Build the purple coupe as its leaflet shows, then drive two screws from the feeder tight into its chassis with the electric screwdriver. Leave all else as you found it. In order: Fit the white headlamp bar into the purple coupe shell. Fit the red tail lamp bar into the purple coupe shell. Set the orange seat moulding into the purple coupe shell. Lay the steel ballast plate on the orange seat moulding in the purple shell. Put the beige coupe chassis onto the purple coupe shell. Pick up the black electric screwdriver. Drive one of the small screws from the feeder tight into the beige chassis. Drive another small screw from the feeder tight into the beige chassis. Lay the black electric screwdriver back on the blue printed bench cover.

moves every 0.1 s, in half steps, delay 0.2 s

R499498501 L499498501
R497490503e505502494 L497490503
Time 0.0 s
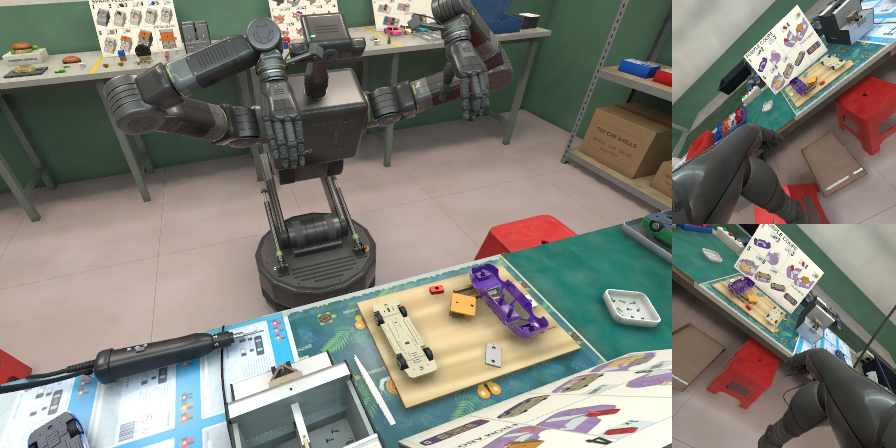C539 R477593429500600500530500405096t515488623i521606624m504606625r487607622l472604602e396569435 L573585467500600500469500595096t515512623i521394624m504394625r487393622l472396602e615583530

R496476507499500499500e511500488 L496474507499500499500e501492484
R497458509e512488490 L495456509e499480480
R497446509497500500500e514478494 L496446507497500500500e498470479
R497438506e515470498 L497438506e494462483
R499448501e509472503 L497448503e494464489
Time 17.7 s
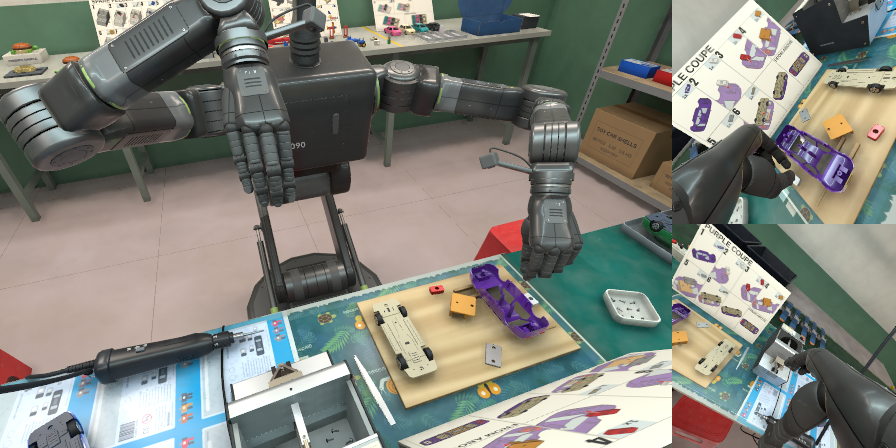C539 R481566356500600500529500404096t515488623i521606624m504606625r487607622l472604602e403552366 L585621361500600500512500599000t515462624i516444625m506456574r490460566l479461559e618584457

L510498495500468500500
L511500494499468499500
L510506495500468500500
L510508495500470500500
L508508497500476500500
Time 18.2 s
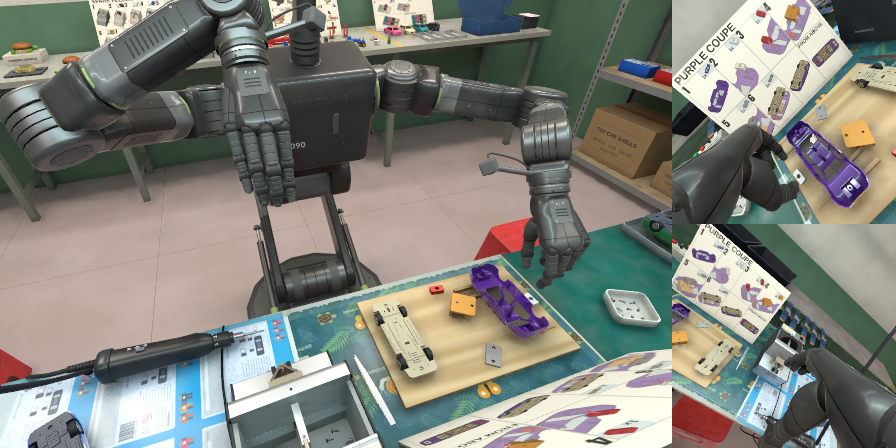C539 R481566356500600500529500404096t515488623i521606624m504606625r487607622l472604602e403552366 L587621360500600500486500599020t515478624i515429625m506456575r490460566l479461559e617584455

L506506497499482499500
L503502500501488499500
L499500501501494499500
hold
L499498501
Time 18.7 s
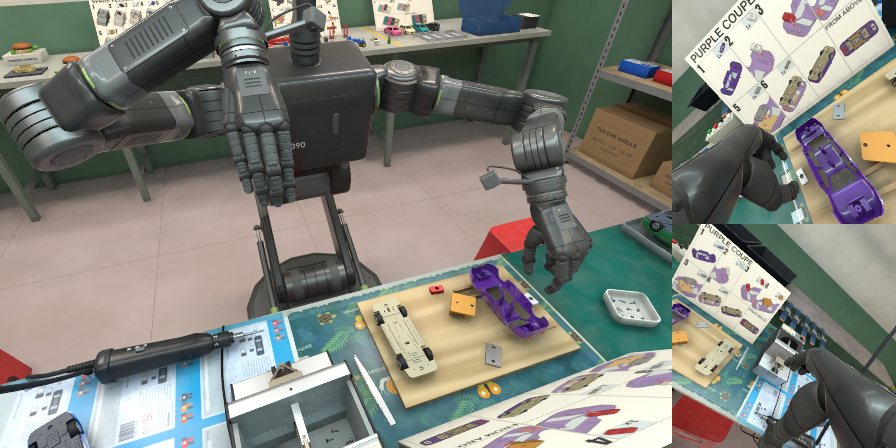C539 R481566356500600500529500404096t515488623i521606624m504606625r487607622l472604602e403552366 L590623359500600500467500594020t515478624i515429625m506456574r490460566l479461559e617586453

hold
hold
L499516501499490501500
L500536500499482501500
L499546501500486500500
L500542503
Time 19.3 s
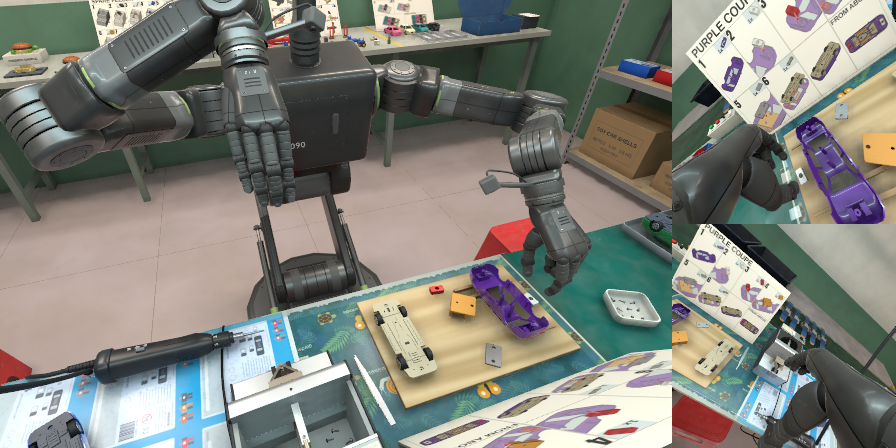C539 R481566356500600500529500404096t515488623i521606624m504606625r487607622l472604602e403552366 L590626359500600500462500592020t515478624i515429625m506456574r490460566l479461559e616586452

L500532503
L499522501e500502500
L499512501
L500506500
hold
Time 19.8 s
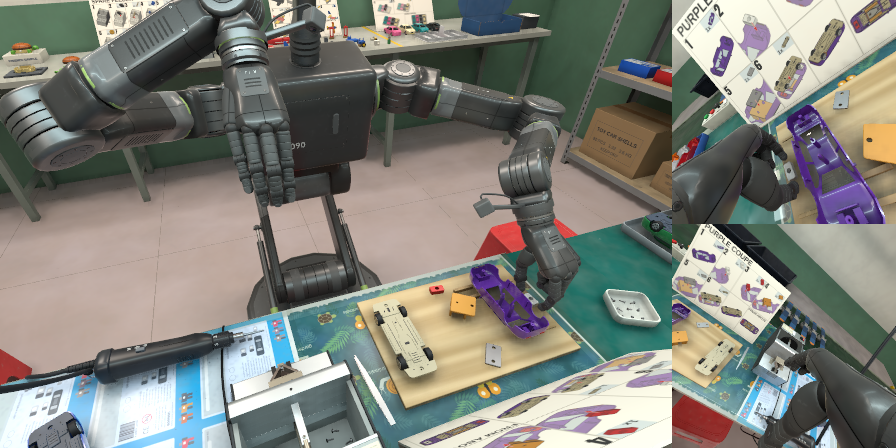C539 R481566356500600500529500404096t515488623i521606624m504606625r487607622l472604602e403552366 L590634359500600500458500591020t515478624i515429625m506456574r490460566l479461559e616589452

L499498501
Lt500496500i500502500
Lt500494500i500504500
hold
Lt500495500i500505500
Lt500495500i500505500
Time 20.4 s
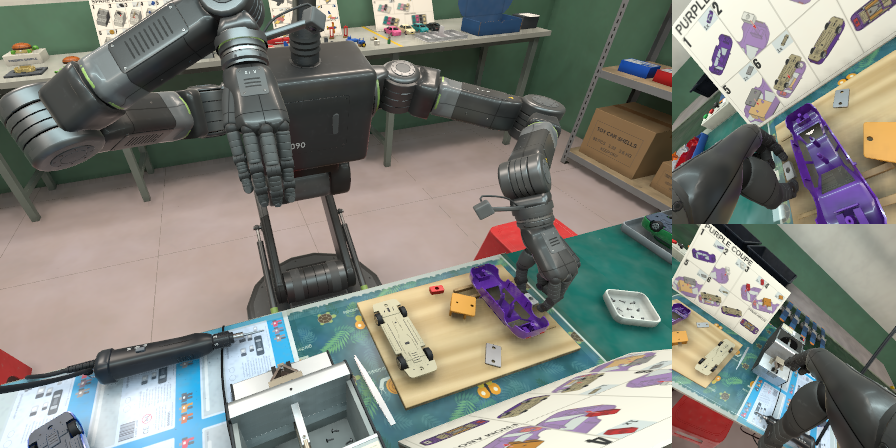C539 R481566356500600500529500404096t515488623i521606624m504606625r487607622l472604602e403552366 L590635359500600500458500591016t515474625i515431625m506456574r490460566l479461559e616589452

Lt500495500i500505500
Lt500498499i500502499
Lt500494498i500506498m500500498r500500498l500500499
Lm500500497r500500497l500500497
Lt500493498m500500497r500500497
Li501505499m500500497r500500497l501500497
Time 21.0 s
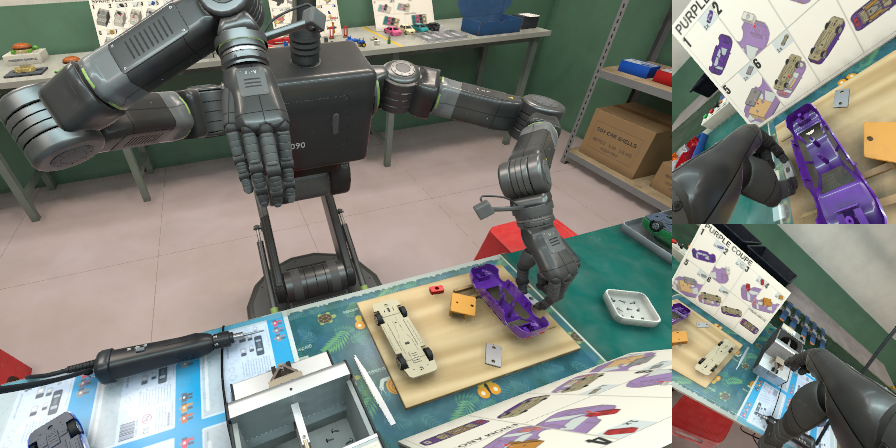C539 R481566356500600500529500404096t515488623i521606624m504606625r487607622l472604602e403552366 L590635359500600500458500591012t515472625i515434625m506456574r490460566l479461559e616589452

Lt500494499m500500497r500500497l501499498
Lm500500497l500499498
hold
Lm500500497r500499499l500499499
L499494501
L499472501500508500500
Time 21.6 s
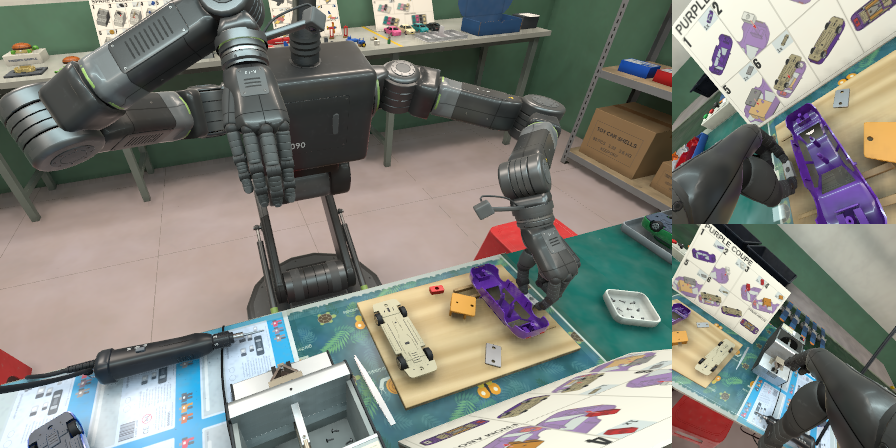C539 R481566356500600500529500404096t515488623i521606624m504606625r487607622l472604602e403552366 L590635359500600500458500591011t515471624i515434625m506456568r490460560l478460554e616589452

L496446502500518500500r500499499
L493434504499526499500
L488440508500534500500
L485458508500538500500
L485476508500538500500
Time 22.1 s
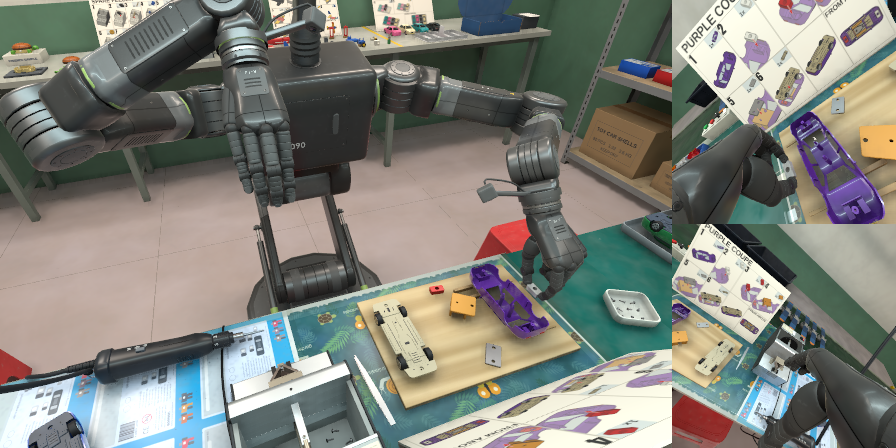C539 R481566356500600500529500404096t515488623i521606624m504606625r487607622l472604602e403552366 L590629359500600500466500594011t515471624i515434625m506456566r490459559l478459554e617586454

L483490509500538500500
L483494509500538500500
L482496511500538500500
L482498511499538501500
L479498511499538501500
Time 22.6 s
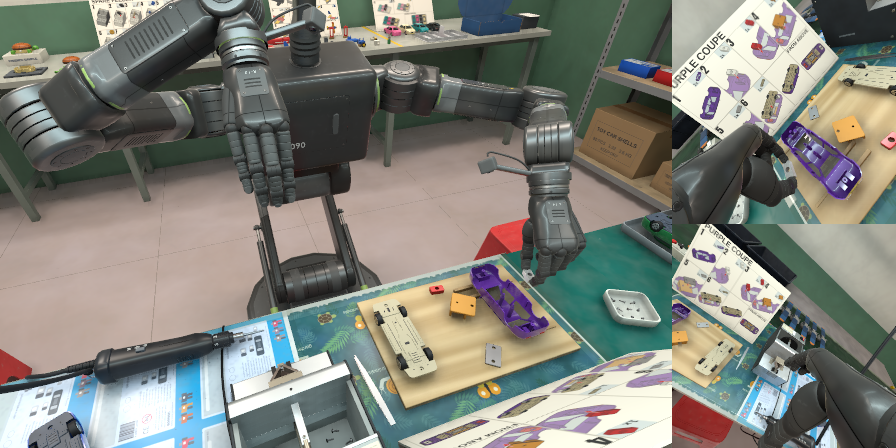C539 R481566356500600500529500404096t515488623i521606624m504606625r487607622l472604602e403552366 L586621361500600500502500600011t515471624i515434625m506456566r490458559l478459554e618584457

L479500511500538500500e500496500
L479500511500538500500
L482498511500538500500
L483498509500538500500
L483500509500538500500
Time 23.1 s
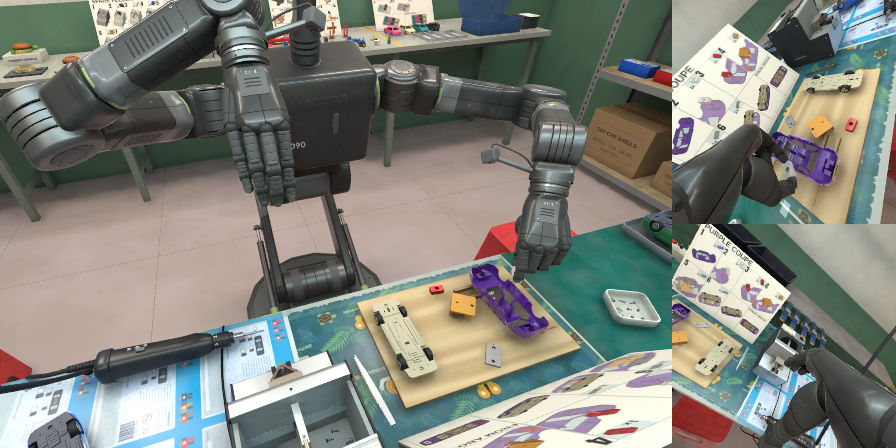C539 R481566356500600500529500404096t515488623i521606624m504606625r487607622l472604602e403551366 L581622363500600500536500593011t515471624i515434625m506456566r490458559l478459554e618584458

L483502509500538500500
L483500509500538500500
L483500509500538500500
L483500509500538500500
L483500509500538500500
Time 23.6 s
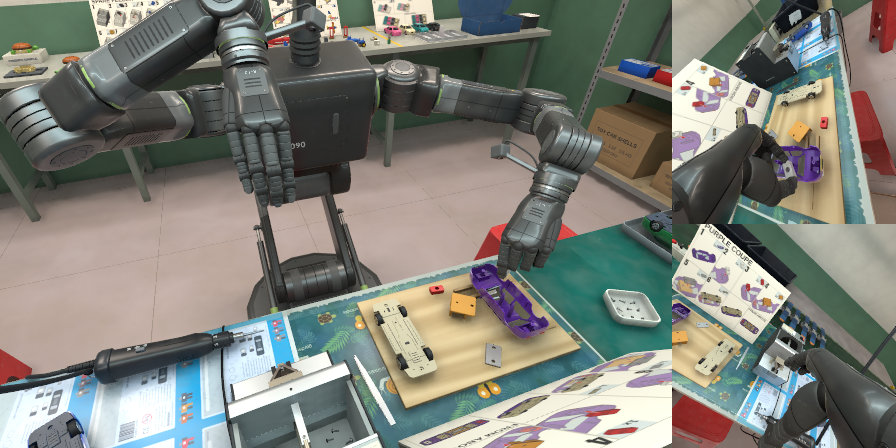C539 R481566356500600500529500404096t515488623i521606624m504606625r487607622l472604602e403552366 L577622365500600500566500575011t515471624i515434625m506456566r490458559l478459554e617586455

L485500508500538500500
L485502508500538500500
L483502509501536499500e492500473
L488500508501528499500
L492498506500520500500
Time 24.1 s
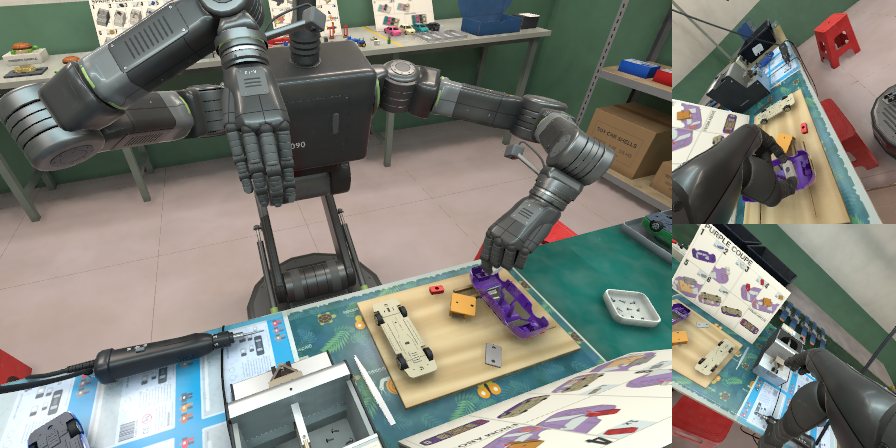C539 R481566356500600500529500404096t515488623i521606624m504606625r487607622l472604602e403552366 L573623367499600499587501548011t515471624i515434625m506456566r490458559l478459554e615588450

L496498504500510500500
L496498504500506500500
L496498502
hold
hold
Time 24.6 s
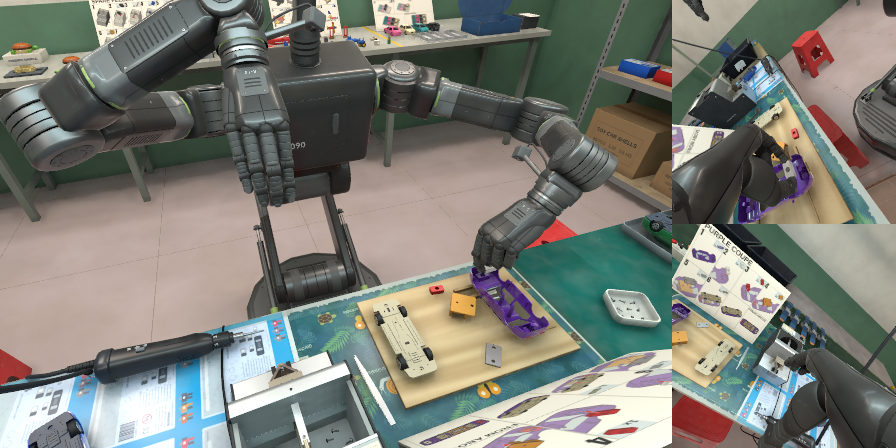C539 R481566356500600500529500404096t515488623i521606624m504606625r487607622l472604602e403552366 L571623368500600500594500534011t515471624i515434625m506456566r490458559l478459554e615588447

hold
L497500509
L495504514
L495508514
L496508513
L497508509
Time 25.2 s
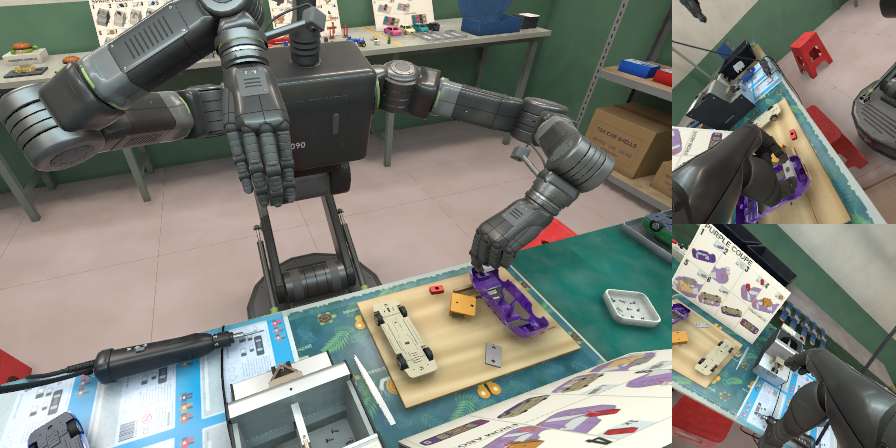C539 R481566356500600500529500404096t515488623i521606624m504606625r487607622l472604602e403552366 L571624369500600500594500533011t515471624i515434625m506456566r490458559l478459554e615588448

L499506504
L499506501
Lt501494499
L497500500
hold
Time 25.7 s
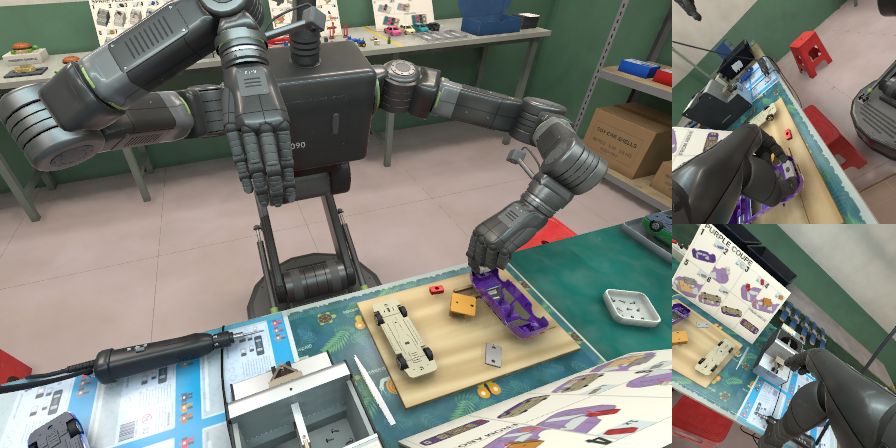C539 R481566356500600500529500404096t515488623i521606624m504606625r487607622l472604602e403552366 L570626371500600500594500533011t515471624i515434625m506456566r490458559l478459554e615589449

hold
L500498500
L501498501
L500498503
L499498504
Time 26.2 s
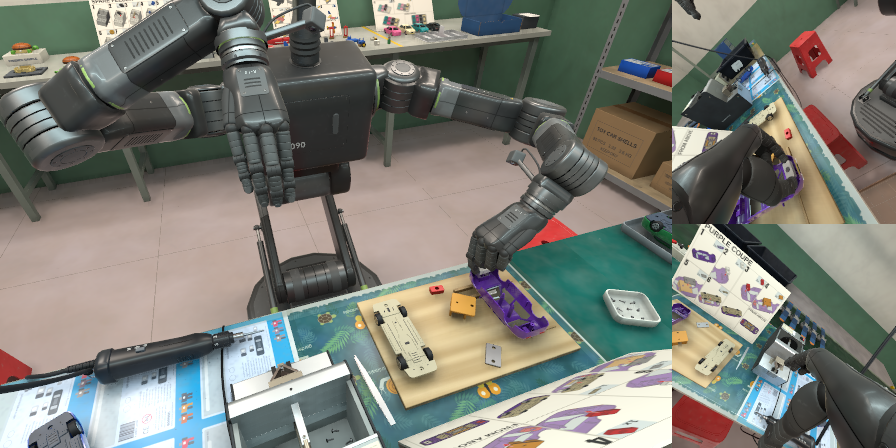C539 R481566356500600500529500404096t515488623i521606624m504606625r487607622l472604602e403552366 L570627371500600500594500533011t515471625i515434625m506456566r490458559l478459554e615589449

L497498503
hold
L497496500
hold
hold
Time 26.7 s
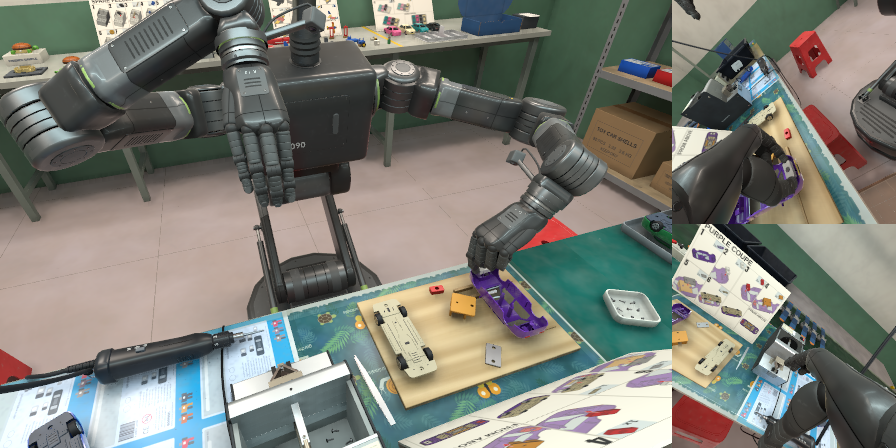C539 R481566356500600500529500404096t515488623i521606624m504606625r487607622l472604602e403552366 L570627371500600500594500533011t515471625i515434625m506456566r490458559l478459554e615589449

hold
Lt500497499i500503499
Lt499500500i500501500
Lt500501500i500499500
Lt500502500i500498500
Lt500502500i500498500
hold
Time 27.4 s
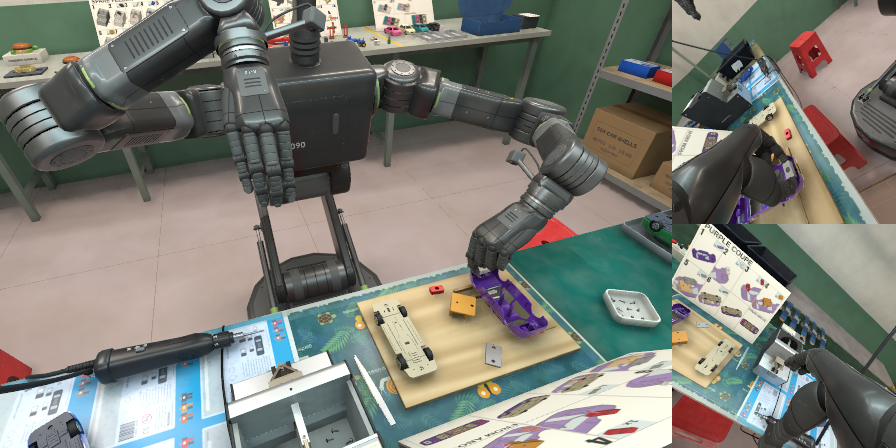C539 R481566356500600500529500404096t515488623i521606624m504606625r487607622l472604602e403552366 L570627371500600500594500533012t515472625i515433625m506456566r490458559l478459554e615589449

L499496501
L499492501
L499490501
Lt500502500m500500501r500500501l500500501
Lm500501503r500500502l500501502
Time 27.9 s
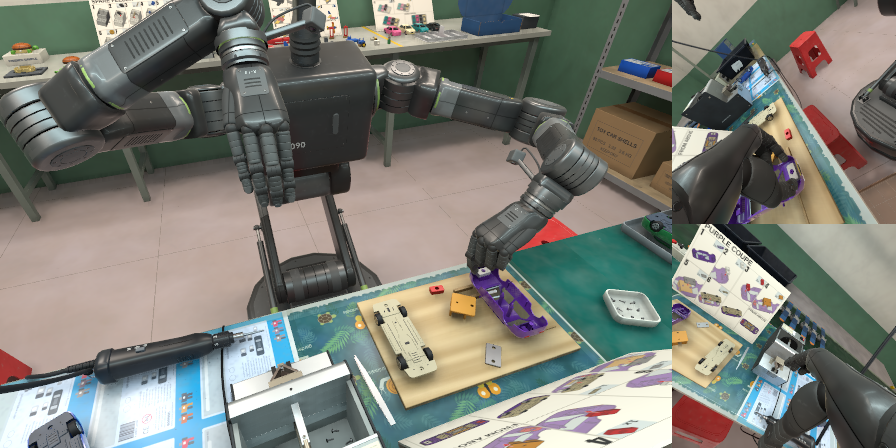C539 R481566356500600500529500404096t515488623i521606624m504606625r487607622l472604602e403552366 L570626371500600500594500533015t515474625i515432625m506456566r490458559l478459554e615589449

Lt500501500m500502504l500501504
Lm500502504r500500502
L496488502500502500500m500500502r500500502l501501503
L492470500501504499500m500500502r500500502
L472464495500508497500t500502500i500499500r500500502
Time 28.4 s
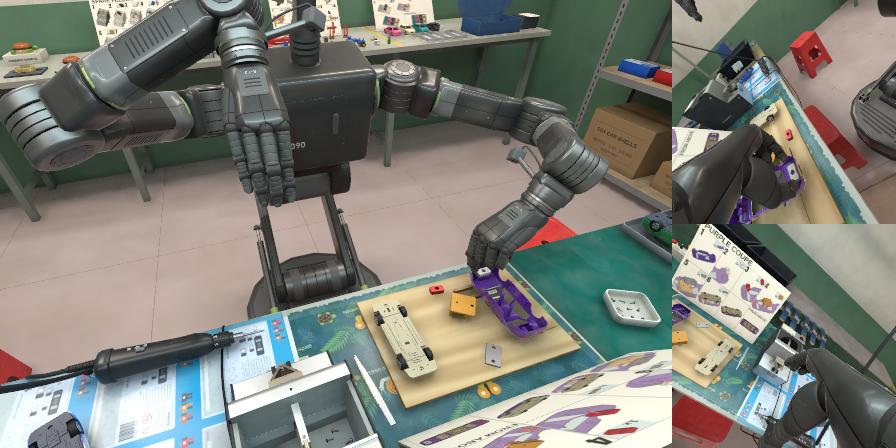C539 R481566356500600500529500404096t515488623i521606624m504606625r487607622l472604602e403552366 L570626371500600500594500533015t515475625i515431625m506458570r490459562l478460557e615589449

L443474488499512499500m500500502r500500502l500500501
L422494484500514500500i500499500m500499502e480500448
L415506483500516500500r500501501
L427510487500514500500r500501501
L446508491500510500500m500499501
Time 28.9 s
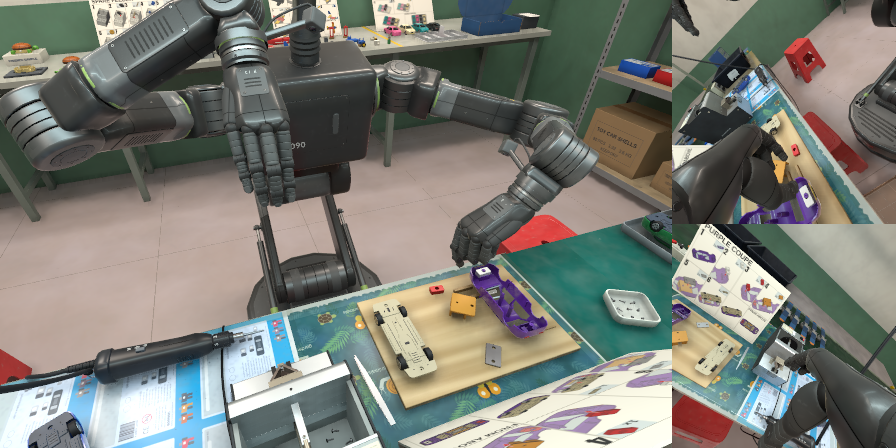C539 R481566356500600500529500404096t515488623i521606624m504606625r487607622l472604602e403552366 L560621369500600500597500526018t515477625i515430625m506458572r490459565l479461559e612588441

L467506494500506500500m500499501
L482502499
L492500500499502501500
hold
hold
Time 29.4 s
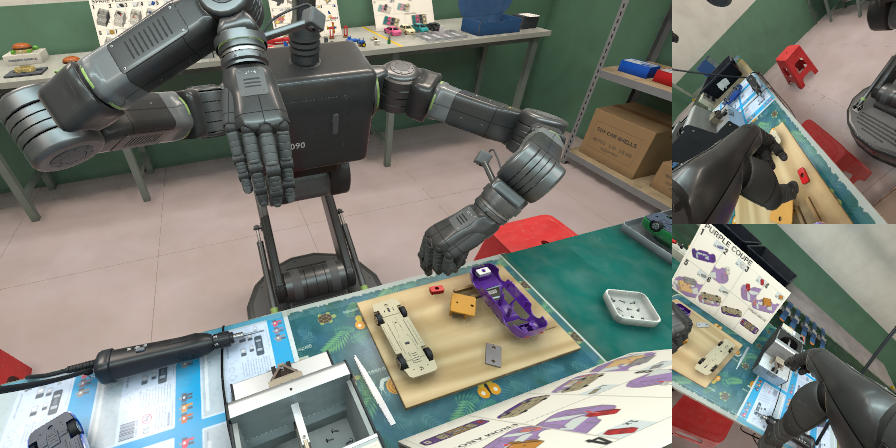C539 R481566356500600500529500404096t515488623i521606624m504606625r487607622l472604602e403552366 L548623366501600500598499517019t515477625i515430626m506457574r490460566l479461560e608589433

hold
L500518503
L500536503
L500548503
L501544501
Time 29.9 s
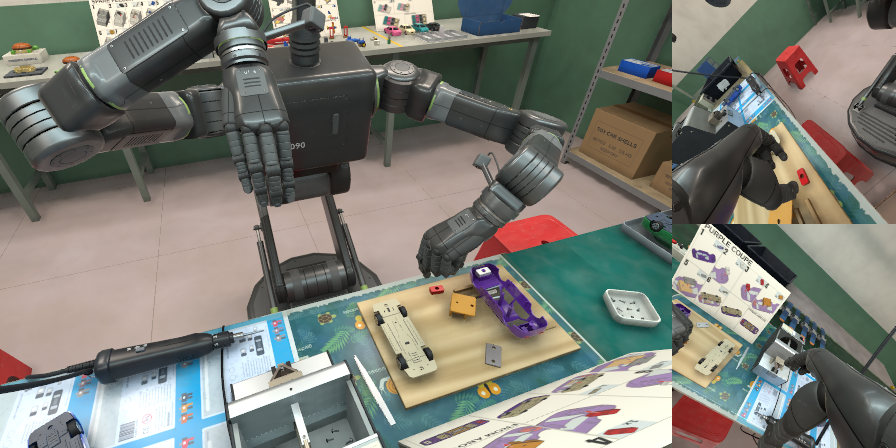C539 R481566356500600500529500404096t515488623i521606624m504606625r487607622l472604602e403552366 L547626366500600500599500517019t515477625i515430626m506457574r490460566l479461560e608590433

L500534503
L499522501
L499510501
L499506501
hold
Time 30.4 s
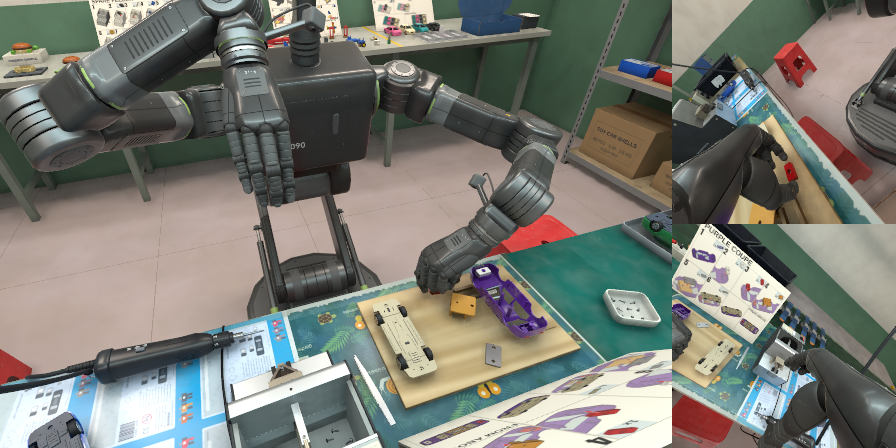C539 R481566356500600500529500404096t515488623i521606624m504606625r487607622l472604602e403552366 L548635366500600500599500517019t515477625i515430626m506457574r490460566l479461560e608595434

hold
Lt501496500i500503500
Lt501494500i500505500
hold
Lt500494500i500506500
Lt500495500i500507500
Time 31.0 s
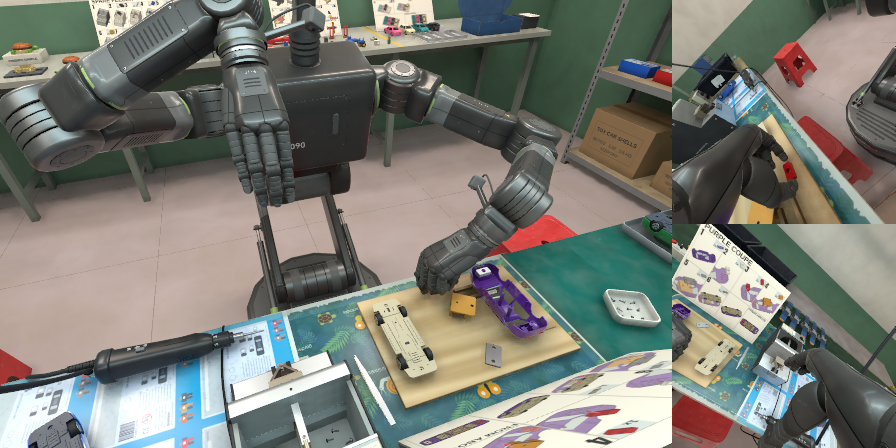C539 R481566356500600500529500404096t515488623i521606624m504606625r487607622l472604602e403552366 L547635366500600500599500517015t515473625i515431626m506457574r490460566l479461560e608595434

Lt499498500i500508500
Lt500497499i500507498
Lt500494498i501508497m500500497r500500497l500500497
Ll501500497
Lt501491498i502510498m500500497r500500497
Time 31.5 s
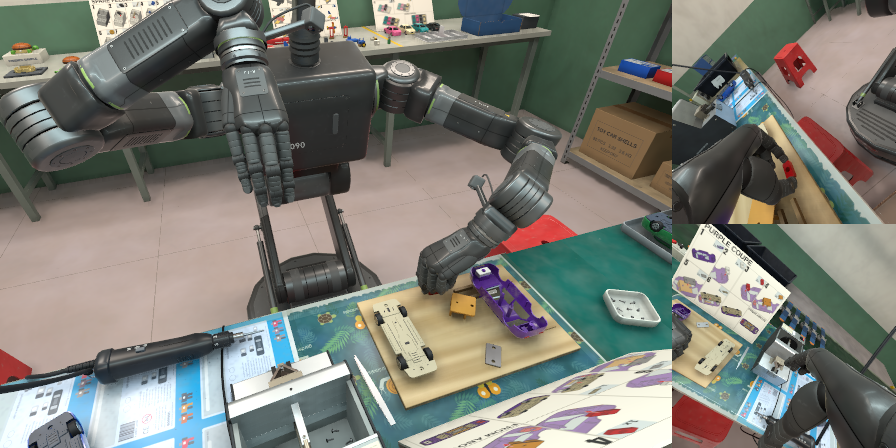C539 R481566356500600500529500404096t515488623i521606624m504606625r487607622l472604602e403552366 L547635366500600500599500517011t515471625i515434626m506457574r490460565l479461560e608595434

Lm500500497r500500497l501499498
Lm500500497l500500498
hold
Li501509498m500500497r499499498l500499498
hold
L500496503
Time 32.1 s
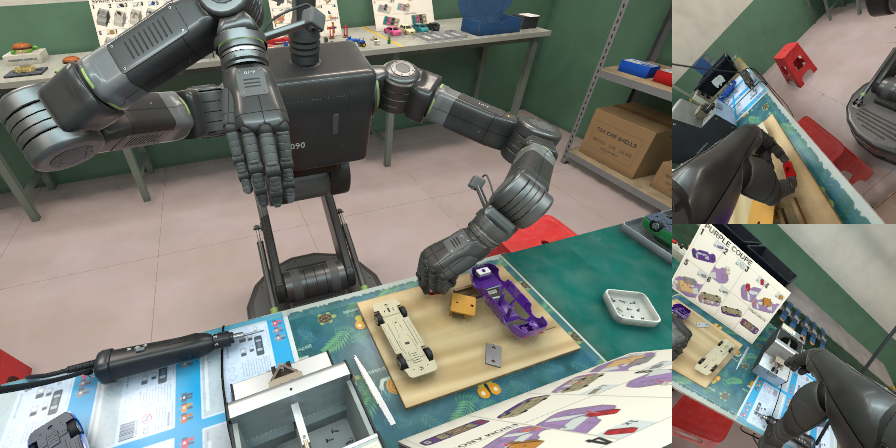C539 R481566356500600500529500404096t515488623i521606624m504606625r487607622l472604602e403552366 L547635366500600500599500517010t515471625i515434626m506456568r490460560l479461555e608595434

L500474503501498499500e503484497
L503450500e503472494
L516432485500496500500
L537432469500494500500
L558454450500494500500
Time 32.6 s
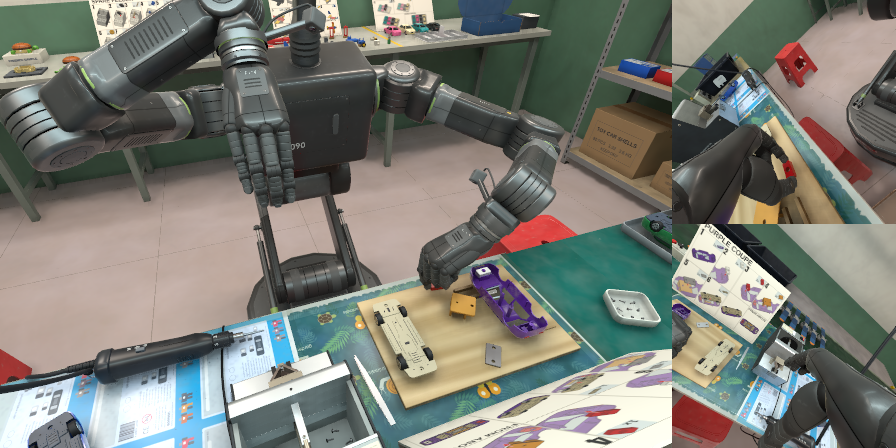C539 R481566356500600500529500404096t515488623i521606624m504606625r487607622l472604602e403552366 L548631366500600500598500518010t515471625i515434626m507456566r490459559l479459554e608592434

L570482440500494500500
L576498434500492500500
L577500432499492499500
L577502432499492499500
L574506438499492499500e467480453
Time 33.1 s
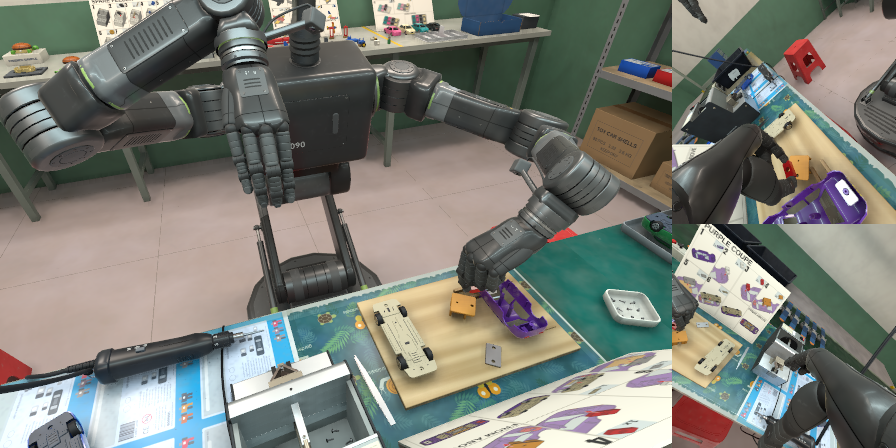C539 R481566356500600500529500404096t515488623i521606624m504606625r487607622l472604602e403552366 L563622353499600501597500524010t515471625i515434626m507456566r490459559l479459554e605588428

L559504451499492499500
L540502466
L522500482500498497500
L512498490
hold
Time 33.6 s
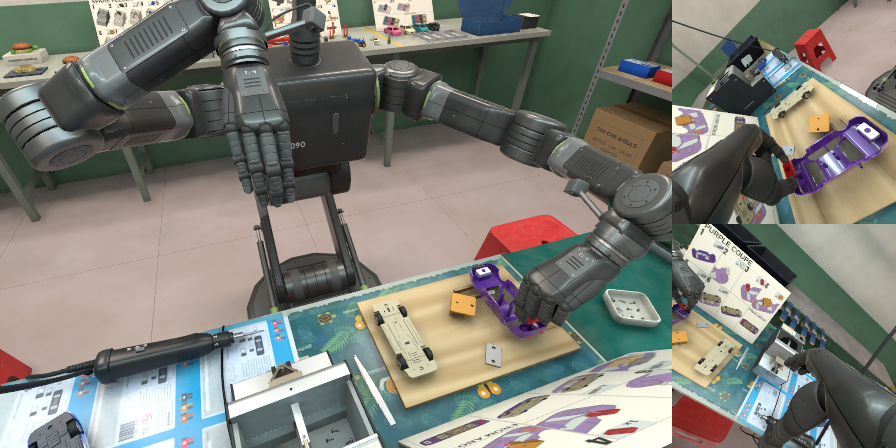C539 R481566356500600500529500404096t515488623i521606624m504606625r487607622l472604602e403551366 L580623339499600500596501530010t515471625i515434626m507456566r490459559l479459554e598584418

hold
hold
L496502507
L493506513
L493508516
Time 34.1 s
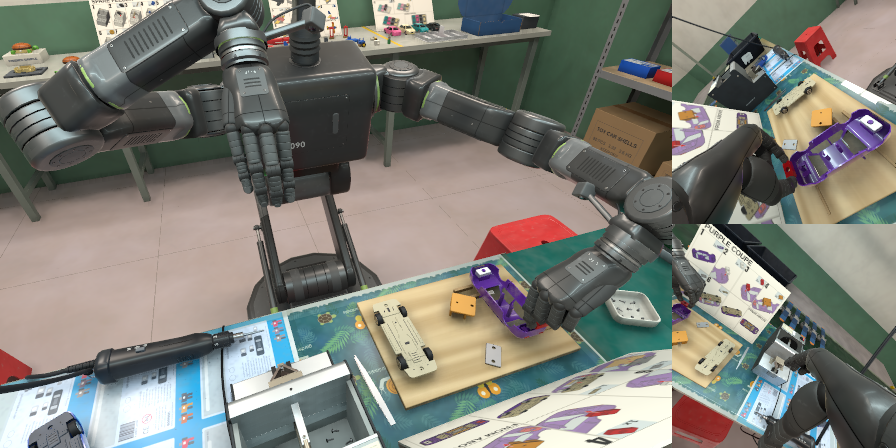C539 R481566356500600500529500404096t515488623i521606624m504606625r487607622l472604602e403551366 L582623337500600500595500530010t515471625i515434626m507456566r490459559l479459554e597583416

L495508514
L496508510
L496508504
L499506501
hold
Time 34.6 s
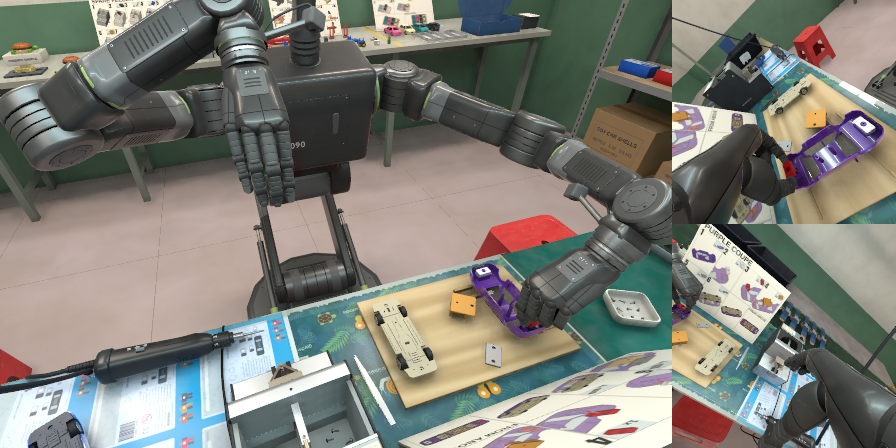C539 R481566356500600500529500404096t515488623i521606624m504606625r487607622l472604602e403551366 L580626340500600500595500530010t515471625i515434626m507456566r490459559l479459554e599586419

L499500501
L496498502
L497498503
L499498504
L502498504
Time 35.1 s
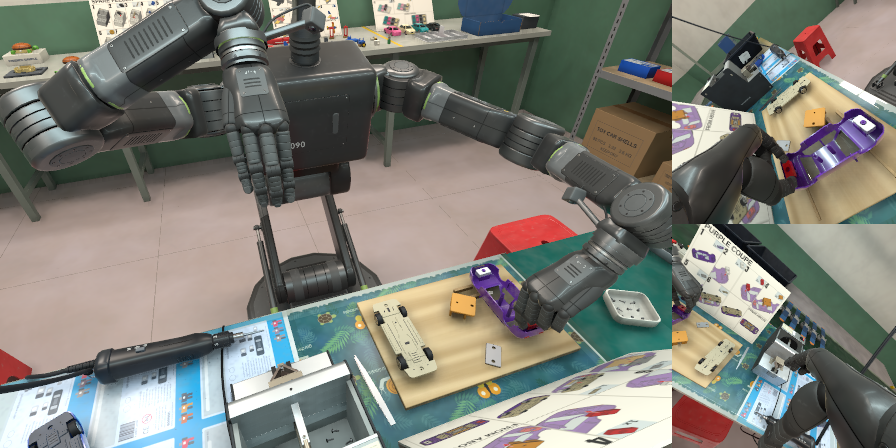C539 R481566356500600500529500404096t515488623i521606624m504606625r487607622l472604602e403551366 L580627340500600501595500530010t515471625i515434626m507456566r490459559l479459554e599586419

L501498501
hold
L499496499
L497496500
hold
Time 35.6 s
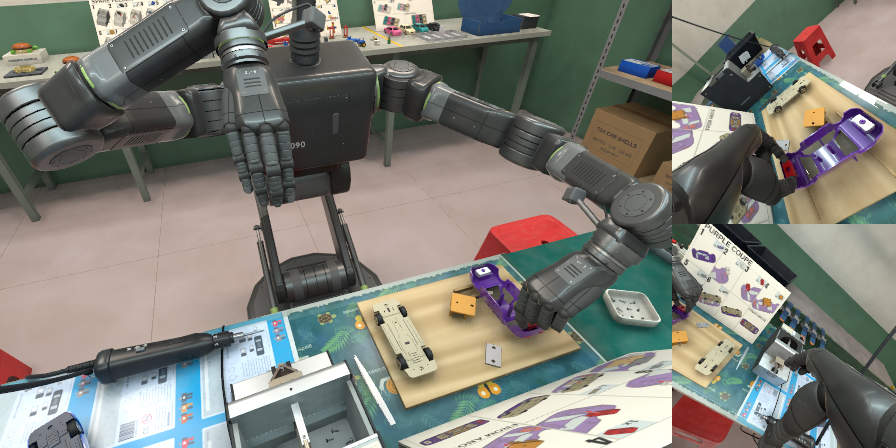C539 R481566356500600500529500404096t515488623i521606624m504606625r487607622l472604602e403551366 L581627340500600501595500530010t515471625i515434626m507456566r490459559l479459554e599587419

Lt502491498r500499500
hold
hold
Lt500496499i500504499
Lt499500500i500501500r500501500
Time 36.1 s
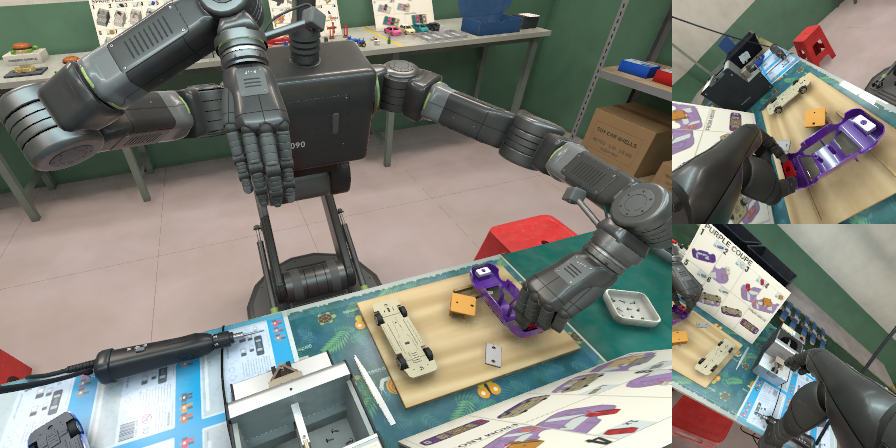C539 R481566356500600500529500404096t515488623i521606624m504606625r487607622l472604602e403551366 L580627340500600500595500530010t516471625i515434626m507456566r490458559l479459554e599586419

Lt499501500i500499500
Lt499502500i500498500
Lt500502500i500498500
Lt500503500i500497500
Lt500504500i500496500
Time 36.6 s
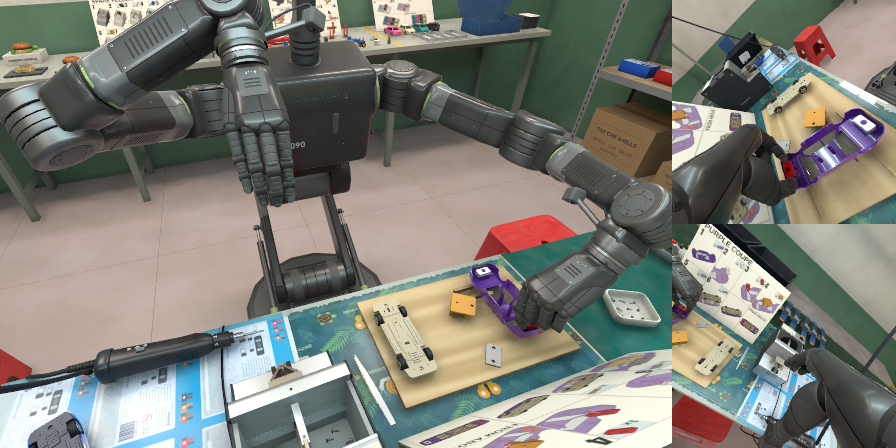C539 R481566356500600500529500404096t515488623i521606624m504606625r487607622l472604602e403551366 L580627340500600501595500530013t515472625i515432626m507456566r490459559l479459554e599586419

Lt500504500
Li500497500
Lt500503500
L500496503
L500492503
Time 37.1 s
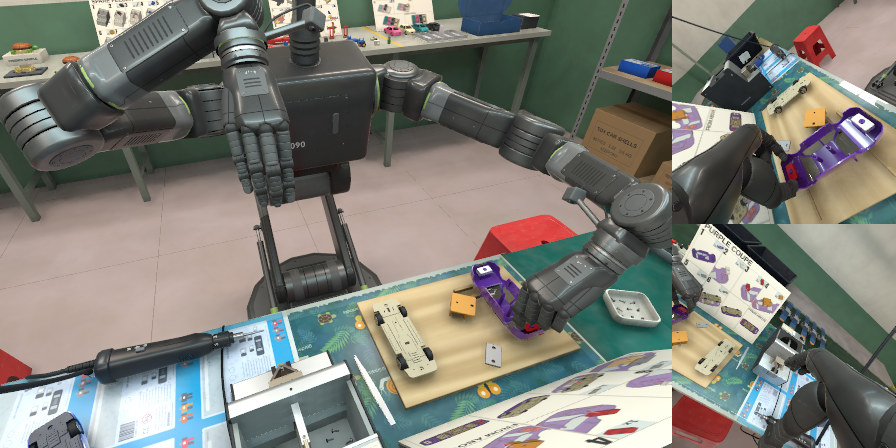C539 R481566356500600500529500404096t515488623i521606624m504606625r487607622l472604602e403551366 L580627340500600500595500530017t515475625i515429626m506456566r490459559l479459554e599586419

L500490503t501503500i500498500
hold
Lt500497500i500505499m500500508r500501507l500502506
Lt500492499i501509498m500500505r500500505l500501504
Lm500500501r500499501l500500501
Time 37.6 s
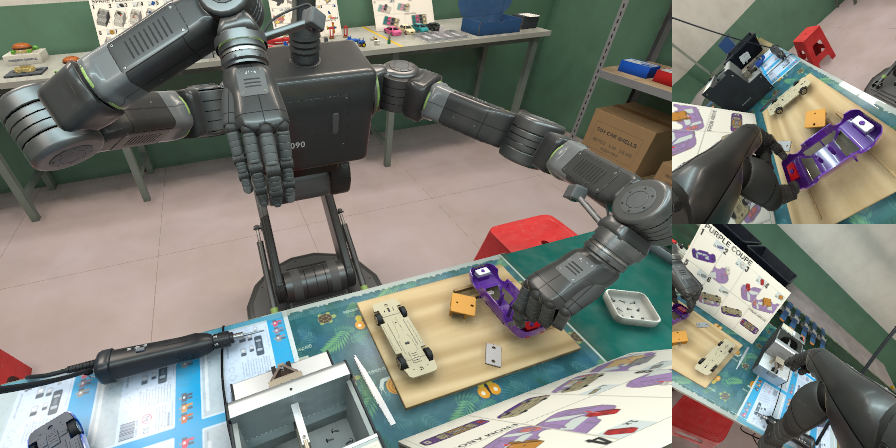C539 R481566356500600500529500404096t515488623i521606624m504606625r487607622l472604602e403551366 L581626340500600500595500530021t516478624i515428626m506457566r490459559l479460554e599586419

L497490503497496500500t500499500i500501500m500500503r500500502l501500502
L496474502497486500500t499503501i499497501m500500502r500500502l500500502
L490468507500476500500t499510501i499490501l500500502
L479470513500468500500t499514500i499487500m500499501r500500501l500500501
L470482521500464500500t500512500i500488500e534498543
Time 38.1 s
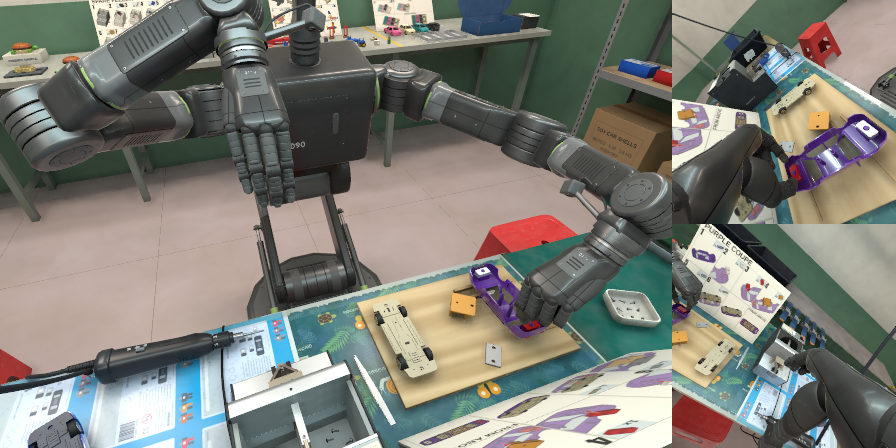C539 R481566356500600500529500404096t515488623i521606624m504606625r487607622l472604602e403551366 L580623340500600499593500536014t515474624i515432625m507457573r490460565l478461559e600586421

L464490524500464500500i500493500
L460498525500464500500
L458500527499464501500
L460502525499462501500
L464502524500462500500
